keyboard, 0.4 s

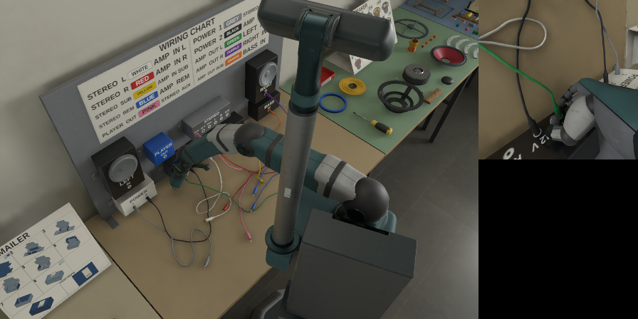R -237 1279 982, -2 69 73, -53 61 -59, 11, tips 18 29 106, 18 65 108, 6 43 72. Base. Camera 1326, 0 77 64, 100 0 0

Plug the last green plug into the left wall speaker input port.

> r20 s20 q1 x1
